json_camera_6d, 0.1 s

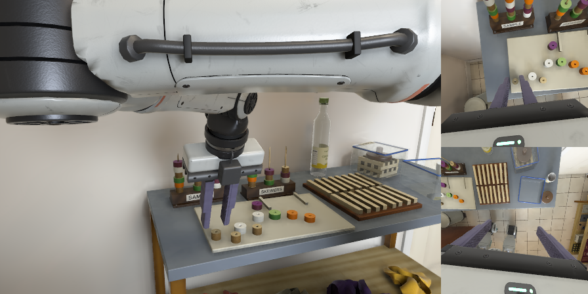R 521 -131 639, 1 96 26, 99 -4 13, 128. L -10 137 610, -10 83 56, 95 -9 30, 28. Base. Camera 343, -1 -96 -26
{"right": {"position": [0.521, -0.131, 0.639], "rotation": [-0.136, -0.260, 0.956, 0.991, -0.041, 0.129], "gripper": 0.128}, "left": {"position": [-0.010, 0.137, 0.610], "rotation": [-0.300, -0.557, 0.774, 0.949, -0.090, 0.303], "gripper": 0.028}, "base": [0.000, 0.000, 0.000]}

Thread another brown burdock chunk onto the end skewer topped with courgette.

{"right": {"position": [0.521, -0.131, 0.639], "rotation": [-0.136, -0.260, 0.956, 0.991, -0.042, 0.129], "gripper": 0.128}, "left": {"position": [-0.010, 0.151, 0.614], "rotation": [-0.294, -0.558, 0.776, 0.951, -0.089, 0.296], "gripper": 0.028}, "base": [0.000, 0.000, 0.000]}
